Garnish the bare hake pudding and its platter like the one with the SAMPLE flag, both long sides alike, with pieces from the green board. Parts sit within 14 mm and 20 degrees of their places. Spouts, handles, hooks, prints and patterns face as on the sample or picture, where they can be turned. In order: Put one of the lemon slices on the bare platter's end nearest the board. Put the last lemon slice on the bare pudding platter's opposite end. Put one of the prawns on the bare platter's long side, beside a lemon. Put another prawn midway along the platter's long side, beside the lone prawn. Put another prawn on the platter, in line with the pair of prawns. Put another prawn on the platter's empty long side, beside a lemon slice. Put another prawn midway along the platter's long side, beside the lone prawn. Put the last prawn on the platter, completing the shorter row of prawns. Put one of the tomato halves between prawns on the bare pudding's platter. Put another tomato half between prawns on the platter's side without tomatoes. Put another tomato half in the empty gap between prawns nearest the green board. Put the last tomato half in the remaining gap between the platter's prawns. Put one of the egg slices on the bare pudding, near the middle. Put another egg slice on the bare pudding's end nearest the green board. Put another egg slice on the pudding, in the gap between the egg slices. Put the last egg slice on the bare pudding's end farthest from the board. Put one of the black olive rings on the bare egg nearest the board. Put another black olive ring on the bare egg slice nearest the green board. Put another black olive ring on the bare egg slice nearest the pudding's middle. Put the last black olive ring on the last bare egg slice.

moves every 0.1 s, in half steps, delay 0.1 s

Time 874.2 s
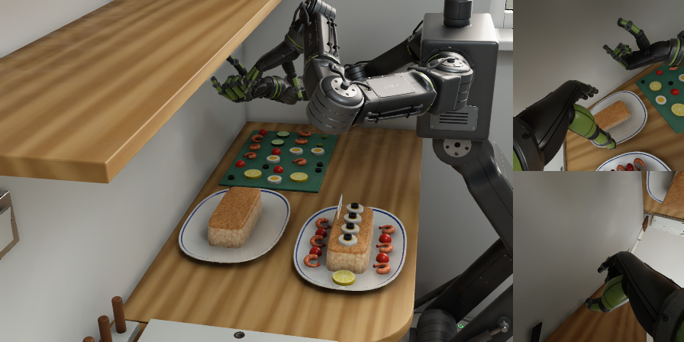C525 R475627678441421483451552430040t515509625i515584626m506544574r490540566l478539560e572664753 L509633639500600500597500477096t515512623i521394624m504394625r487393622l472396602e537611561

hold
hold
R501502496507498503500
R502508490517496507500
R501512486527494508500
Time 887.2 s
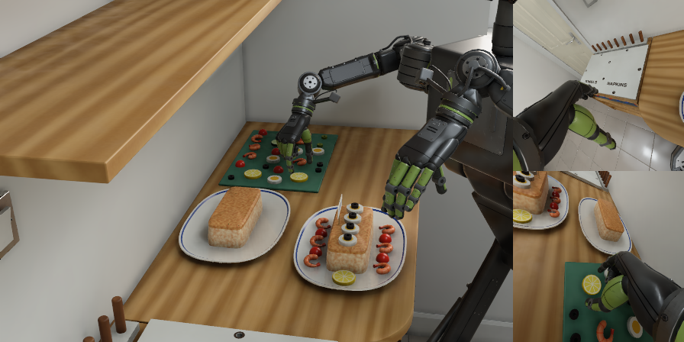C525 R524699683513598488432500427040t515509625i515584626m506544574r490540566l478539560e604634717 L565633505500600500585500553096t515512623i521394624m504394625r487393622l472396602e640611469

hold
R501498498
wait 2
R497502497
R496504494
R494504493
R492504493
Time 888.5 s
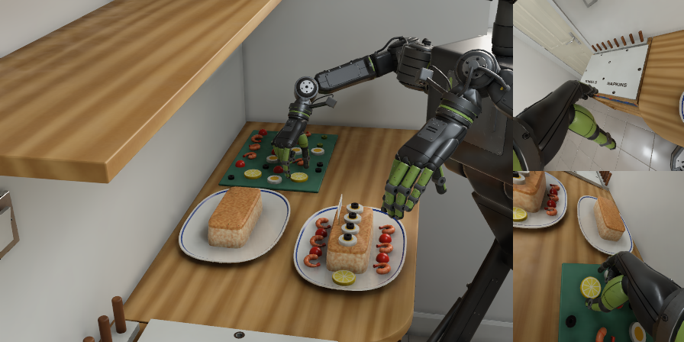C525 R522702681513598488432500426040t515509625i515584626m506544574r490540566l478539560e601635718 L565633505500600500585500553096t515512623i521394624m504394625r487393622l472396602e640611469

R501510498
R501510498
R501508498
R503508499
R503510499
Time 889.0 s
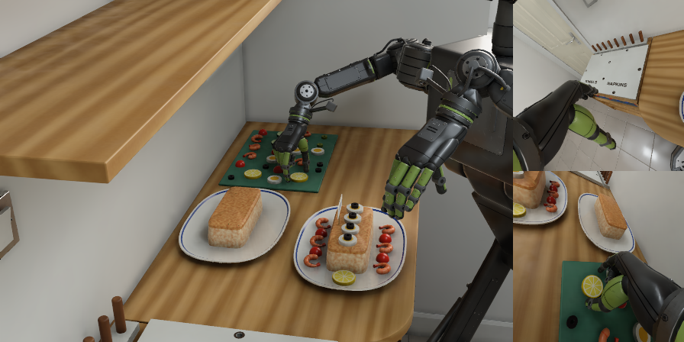C525 R521705681513598488432500427040t515509625i515584626m506544574r490540566l478539560e600636718 L565633505500600500585500553096t515512623i521394624m504394625r487393622l472396602e640611469

R501510498
R503498499
R502498501
hold
hold
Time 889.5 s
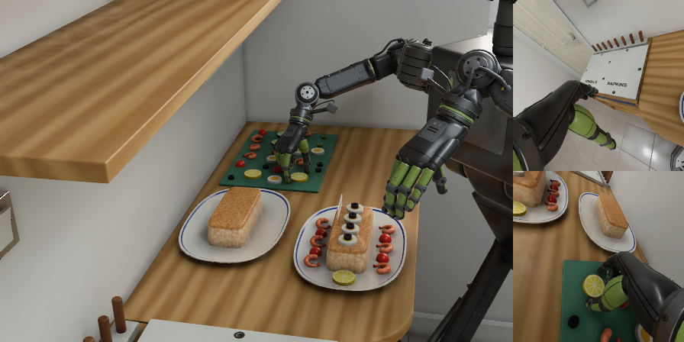C525 R522706681513598488432499427040t515509625i515584626m506544574r490540566l478539560e600636717 L565633505500600500585500553096t515512623i521394624m504394625r487393622l472396602e640611469

hold
R501498498i499501499
Rt500504500i499496500
hold
Ri500495500
Rt500503500i501495500
Rt500503500i501495500
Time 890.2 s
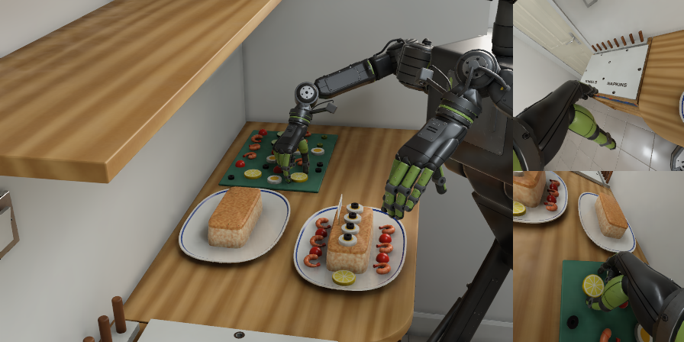C525 R521706681513598488432499427035t515512625i515581626m506544574r490540566l478539560e600636718 L565633505500600500585500553096t515512623i521394624m504394625r487393622l472396602e640611469

Ri500495500
Rt500504500i500495500
Rt500504500i500495500
Rt500501500i500499500
Rt500502499i500497499m500500499r500500499l501500499
Rm500500498r500500498l501500498
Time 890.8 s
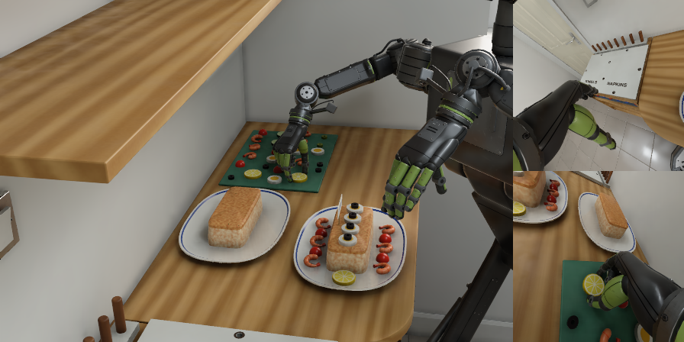C525 R522706681513598488432499427030t515515625i515576626m506544574r490540566l478539560e600636718 L565633505500600500585500553096t515512623i521394624m504394625r487393622l472396602e640611469

Rt500504499i500495499m500500497
R500496500i500496500r500501498l500501498
R501486498
R500476496500502500500
R493468491500508500500
R483462483500516500500
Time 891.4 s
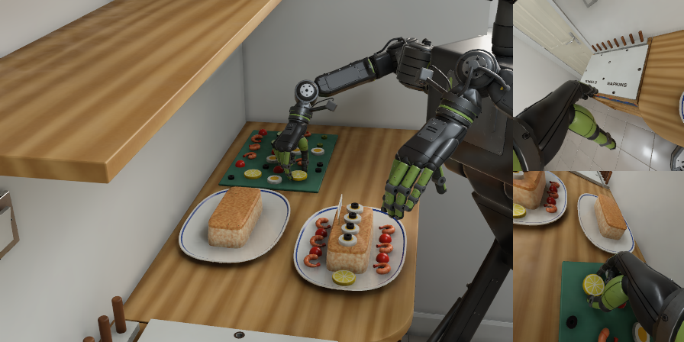C525 R521703681512598488432499427029t515515624i515575625m506544571r490541563l479540557e600635718 L565633505500600500585500553096t515512623i521394624m504394625r487393622l472396602e640611469

R469466469502526501500
R458474460502532501500
R453480456500536500500e466480504
R451482455500536500500
R450482453500536500500
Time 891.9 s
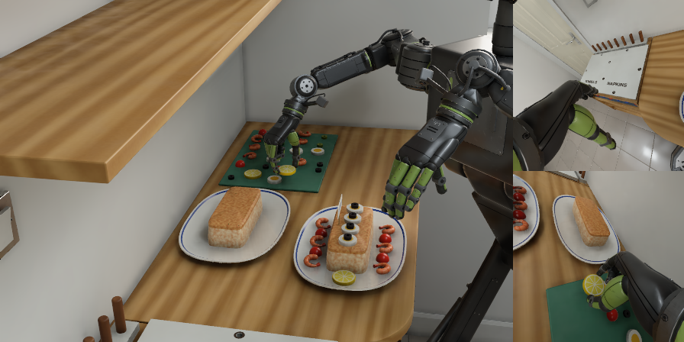C525 R512696673510598485416500445029t515515624i515575625m506544571r490541563l479540557e595629719 L565633505500600500585500553096t515512623i521394624m504394625r487393622l472396602e640611469

R452482451500536500500e448488497
R454482452501538503500e449502493
R453482456501538503500
R458484460499534502500
R462484464499528502500
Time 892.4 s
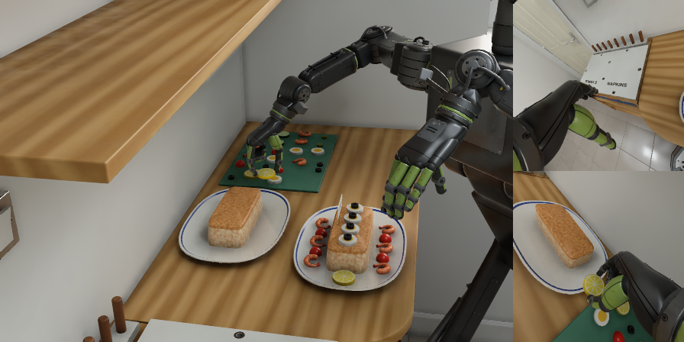C525 R499692661504599484403500476029t515515624i515575625m506544571r490541563l479540557e581627718 L565633505500600500585500553096t515512623i521394624m504394625r487393622l472396602e640611469

R474488473500522500500
R483490483500516500500
R492494493
hold
hold
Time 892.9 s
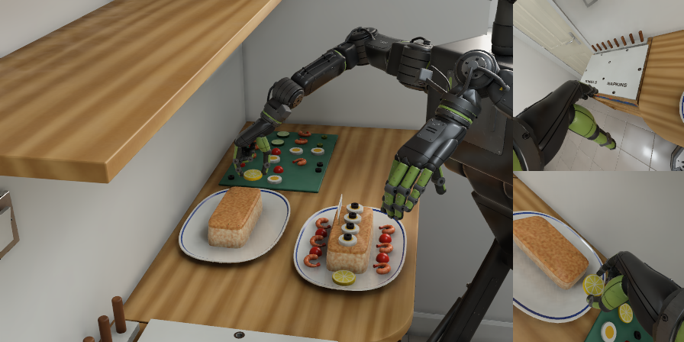C525 R491689655501598483400500493029t515515624i515575625m506544571r490541563l479540557e571627716 L564633505500600500585500553096t515512623i521394624m504394625r487393622l472396602e640611469

hold
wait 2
R504498500
hold
hold
R501500498
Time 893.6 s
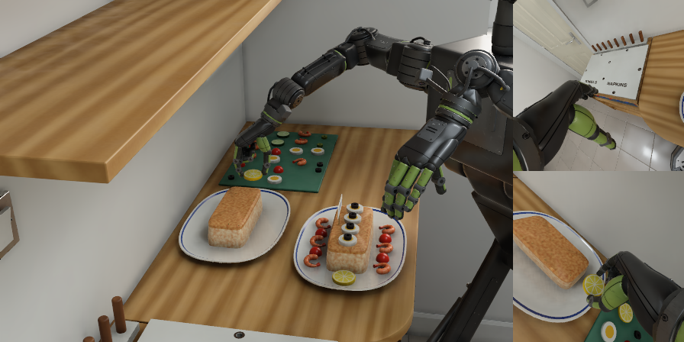C525 R492689655501598483400500493029t515515624i515575625m506544571r490541563l479540557e572627716 L564633505500600500585500553096t515512623i521394624m504394625r487393622l472396602e640611469

R492518499500496500500
R485536501500492500500
R489550502
R497554501
R503542499
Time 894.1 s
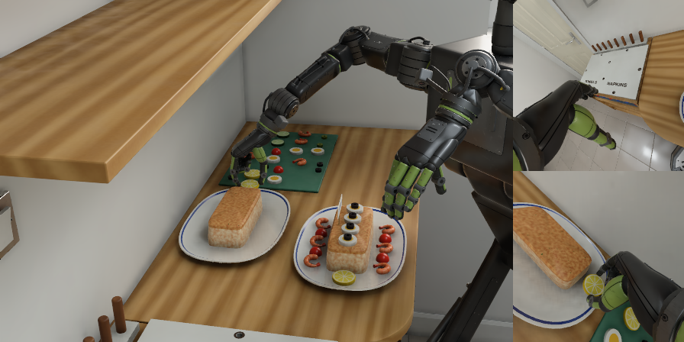C525 R489698655502598483401500490029t515515624i515575625m506544571r490541563l479540557e567625715 L564633505500600500585500553096t515512623i521394624m504394625r487393622l472396602e640611469

R503524497501498503500e479490492
R501512496e483488493
R501506496500500500500e487492495
hold
hold
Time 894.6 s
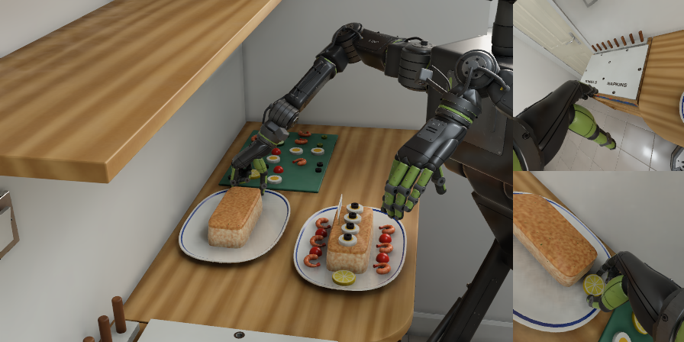C525 R489704655501599483401500489029t515515624i515575625m506544571r490541563l479540557e563623713 L564633505500600500585500553096t515512623i521394624m504394625r487393622l472396602e640611469

R503496499
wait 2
R501500496
R500502494
R501504496
R503506499
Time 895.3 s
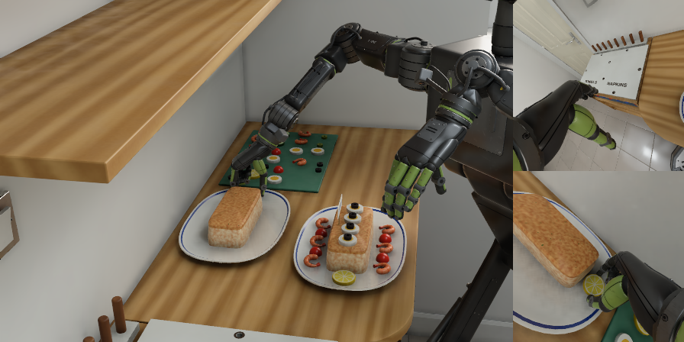C525 R488705654501599483401500489029t515515624i515575625m506544571r490541563l479540557e562623712 L564633505500600500585500553096t515512623i521394624m504394625r487393622l472396602e640611469

R503510499
R504496500
hold
R500498500
hold
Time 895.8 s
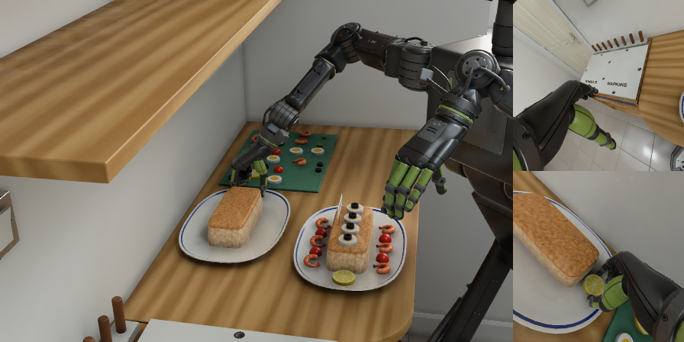C525 R489705654501599483401500489029t515515624i515574625m506544571r490541563l479540557e561623712 L565633505500600500585500553096t515512623i521394624m504394625r487393622l472396602e640611469

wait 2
Rt500502500i500498500
Rt500501500i500499500
Rt500498500i500502500
R503498499t500496500i500504500
Rt500493500i500509500m500500501
Rt500495500i500509500m500500502r500500502l500500501
Rt500499500i500509499m500500503
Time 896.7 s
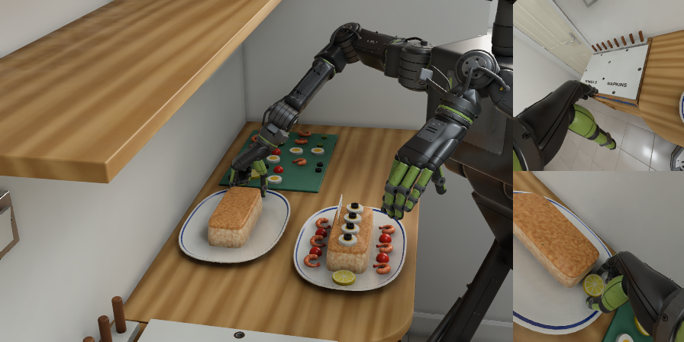C525 R489705654501599483401499489036t515510624i515580626m506544571r490541563l479540557e561623712 L564633505500600500585500553096t515512623i521394624m504394625r487393622l472396602e640611469

Rl500500502
R502490501i500501500r500499501
R502476501i500498500r500499501l500499501
R505466510504500501500
R505466532516500502500i500498500
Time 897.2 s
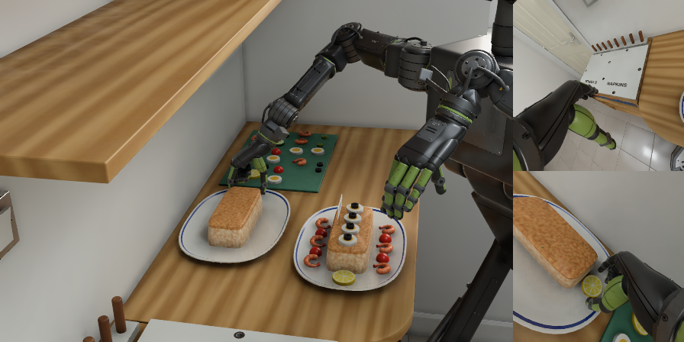C525 R488702654501599483401499489039t515510624i515585625m506544574r490540566l478540559e562623713 L564633505500600500585500553096t515512623i521394624m504394625r487393622l472396602e640611469

R505476553526500504500
R507490569533498504500
R507498576535498505500
R506502578535498505500
R508502574533498504500e521502506
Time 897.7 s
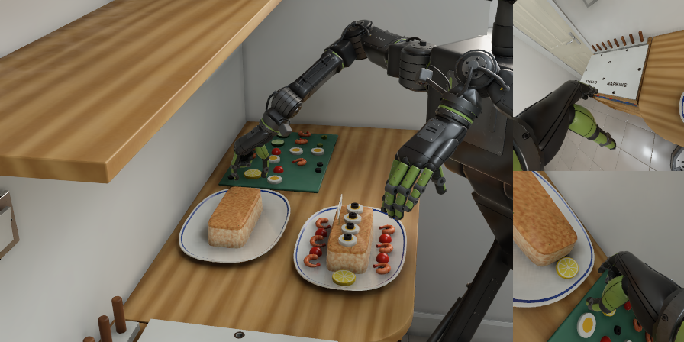C525 R490699672498600509401499488038t515510624i515584625m506544574r490540566l478539559e569622715 L565633505500600500585500553096t515512623i521394624m504394625r487393622l472396602e640611469

R506502567531500503500
R506502556526500504500
R506500541520500504500
R503500525512500502500
R502498511506500500500
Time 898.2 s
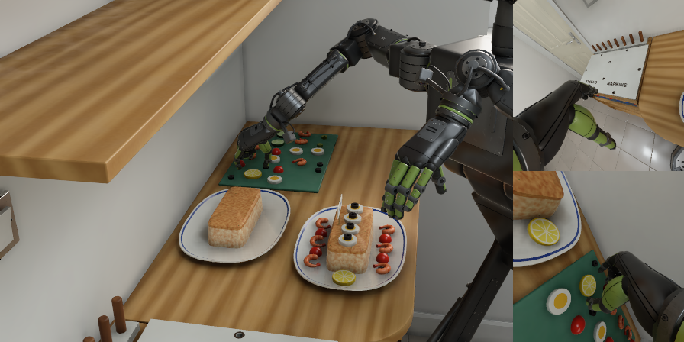C525 R491700688495594532401499488038t515510624i515584625m506544574r490540566l478539559e573621717 L565633505500600500585500553096t515512623i521394624m504394625r487393622l472396602e640611469

hold
hold
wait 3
R501498496
hold
hold
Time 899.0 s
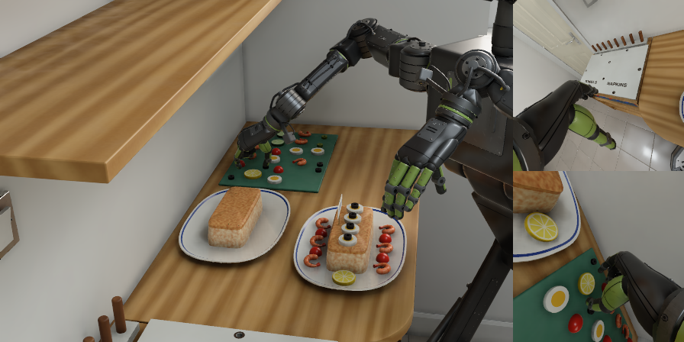C525 R491700689496594534401500488038t515510624i515584625m506544574r490540566l478539559e573621717 L565633505500600500585500553096t515512623i521394624m504394625r487393622l472396602e640611469

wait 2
R501502498
R499506497
R499508497
R501510498
R503510499
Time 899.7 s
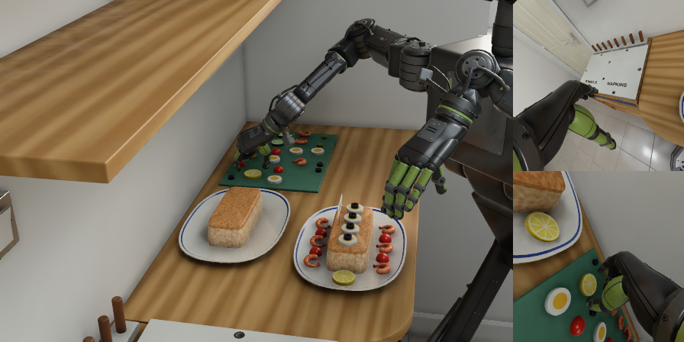C525 R490702688496594534401500488038t515510624i515584625m506544574r490540566l478539559e572621716 L564633505500600500585500553096t515512623i521394624m504394625r487393622l472396602e640611469

R502508501
R502508501
R503508499
R503508499
R503508499
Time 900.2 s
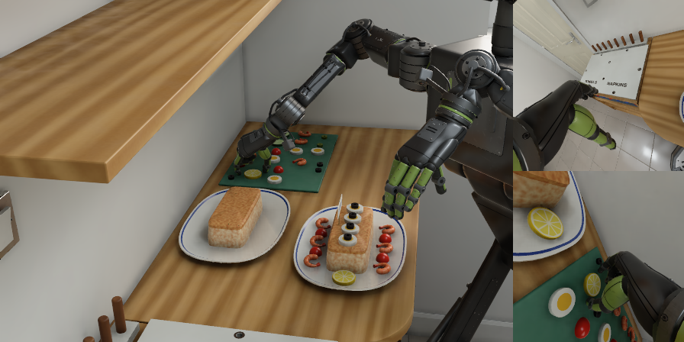C525 R490705689496594534401500488038t515510624i515584625m506544574r490540566l478539559e570622716 L565633505500600500585500553096t515512623i521394624m504394625r487393622l472396602e640611469

R503508499
R503496499
R502496501i501500501
hold
hold
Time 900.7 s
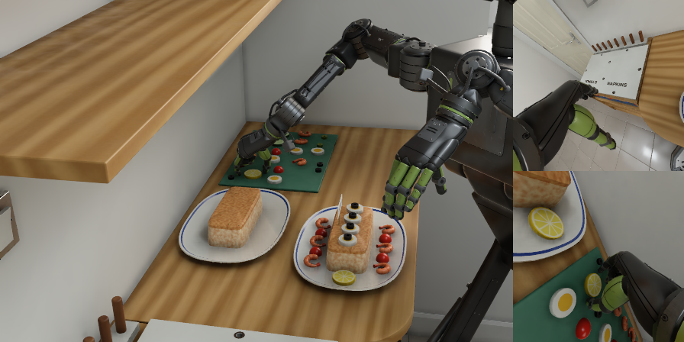C525 R490705688495594534401500488038t514510624i515583625m506544574r490540566l478539559e570621716 L565633505500600500585500553096t515512623i521394624m504394625r487393622l472396602e640611469

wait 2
Rt500505500i500496499
hold
Ri500496500
Rt500504500i500495500
Rt500504500
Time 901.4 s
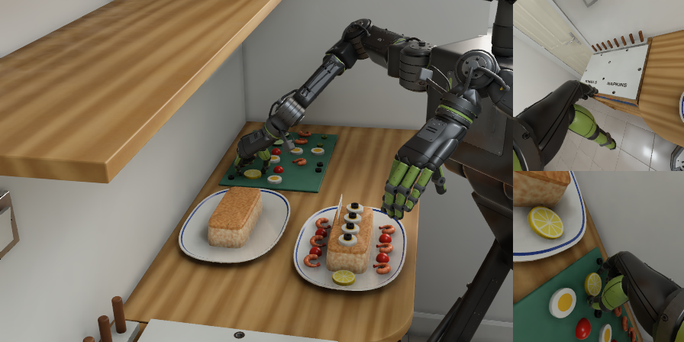C525 R490705689495594534401500488032t515515624i515580625m506544574r490540566l478539559e570621716 L564633505500600500585500553096t515512623i521394624m504394625r487393622l472396602e640611469

Ri500495500
Rt501499500i501499500
Rt501501500i501497500m500500499r500500499
Rm500500498r500501498l501500499
Rt500503500m500500497l501500498
R503494499i500497500r500501498
R503484499
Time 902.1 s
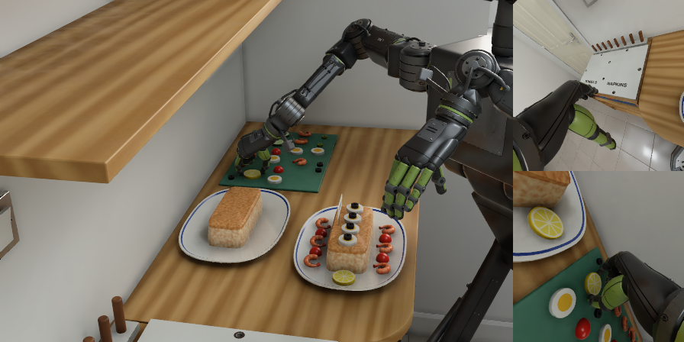C525 R490705688495594534401500488029t515517624i515577625m506544571r490541564l479539558e570621716 L565633505500600500585500553096t515512623i521394624m504394625r487393622l472396602e640611469

R501468492i500497500
R498454478t500503500
R495450453l500501499
R490452427i500497500r500500499
R486458409
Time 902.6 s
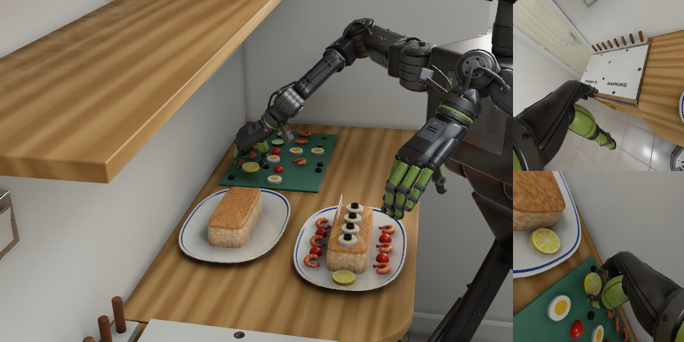C525 R489696682495594534401500488028t515517624i515576626m506544571r490541563l479540557e570621716 L565633505500600500585500553096t515512623i521394624m504394625r487393622l472396602e640611469

R486462402
R485468400
R486474398
R487480396
R487484396
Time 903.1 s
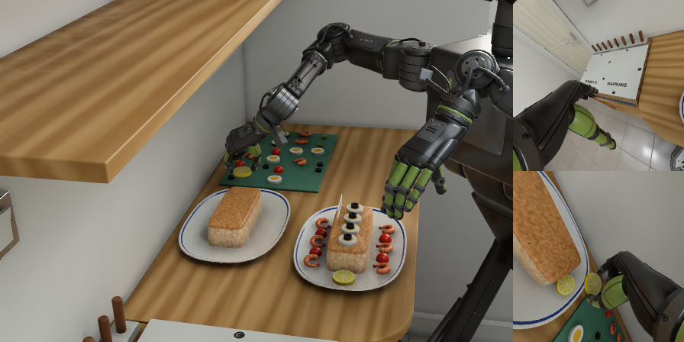C525 R485688655496594534401500488028t515517624i515576626m506544571r490541562l479540556e551621707 L564633505500600500585500553096t515512623i521394624m504394625r487393622l472396602e640611469

R488490399
R488492399499502502500e423492421
R489494397e426490413
R486496398e437492409
R486498398
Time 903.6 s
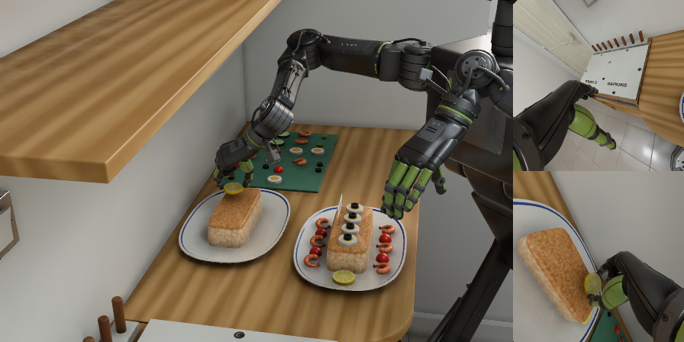C525 R480686627496594534401499489028t515517624i515576626m506544571r490541562l479540556e530619687 L564633505500600500585500553096t515512623i521394624m504394625r487393622l472396602e640611469

R486496398
R489500397
R488504399
R488506403
R489508417e483504412
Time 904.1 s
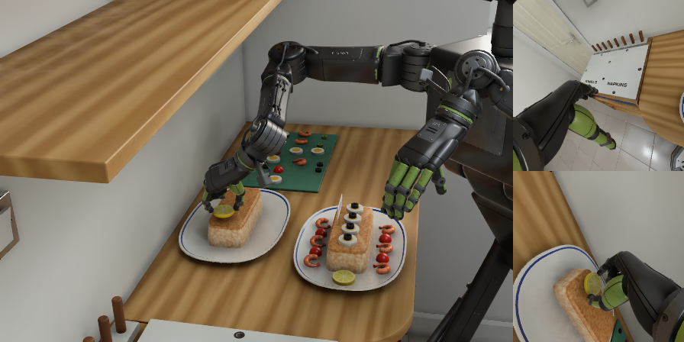C525 R476687600496594534401500489028t515517624i515576626m506544571r490541562l479540556e518620662 L564633504500600500585500553096t515512623i521394624m504394625r487393622l472396602e640611469

R492508432
R493504452
R498504471
R500500489
hold
